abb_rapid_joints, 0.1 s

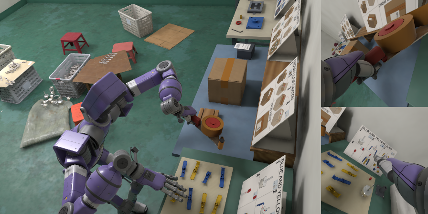R joints 118 66 -54 122 69 -92 50, 514 -252 311, 14 0 -99, 99 -1 14, 30, tips 55 104 74, 27 143 97, 4 153 102, -17 145 98. L joints 139 46 -96 119 74 -115 119, 481 219 213, -8 5 -100, -58 -82 0, 0, tips 47 -73 96, 19 -35 104, 6 -33 71, -9 -28 72. Torso joints 336. Base. Camera 860 -773 1326, -35 65 -67, 93 35 -14
T_ROB_R: MoveAbsJ [118.4,65.5,-53.6,121.7,68.8,-91.7,50.3], vmax, fine, tool0;
T_ROB_R: g_MoveTo 29.6;
T_ROB_R: Set_thumb [55.2,103.7,74.3];
T_ROB_R: Set_index [26.9,143.4,96.7];
T_ROB_R: Set_middle [4.2,153.2,101.9];
T_ROB_R: Set_ring [-17.3,144.6,98.4];
T_ROB_L: MoveAbsJ [139.3,46.3,-96.2,119.5,74.4,-114.6,119.2], vmax, fine, tool0;
T_ROB_L: g_MoveTo 0.0;
T_ROB_L: Set_thumb [46.7,-73.2,95.7];
T_ROB_L: Set_index [19.2,-34.5,103.8];
T_ROB_L: Set_middle [5.7,-33.0,71.2];
T_ROB_L: Set_ring [-8.7,-27.7,72.0];
Set_torso [336.2];
Set_base [0.0,0.0,0.0];

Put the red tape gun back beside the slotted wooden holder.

T_ROB_R: MoveAbsJ [118.3,65.6,-53.6,121.7,68.8,-91.7,50.3], vmax, fine, tool0;
T_ROB_R: g_MoveTo 29.7;
T_ROB_R: Set_thumb [54.8,103.7,74.5];
T_ROB_R: Set_index [27.1,142.7,97.3];
T_ROB_R: Set_middle [4.8,152.9,102.1];
T_ROB_R: Set_ring [-17.3,144.5,98.4];
T_ROB_L: MoveAbsJ [141.0,43.3,-101.7,117.2,79.6,-114.8,129.8], vmax, fine, tool0;
T_ROB_L: Set_thumb [44.9,-87.8,80.2];
T_ROB_L: Set_index [19.5,-32.5,102.0];
T_ROB_L: Set_middle [5.5,-35.3,68.3];
T_ROB_L: Set_ring [-8.6,-27.1,70.5];
Set_base [0.0,0.1,0.0];
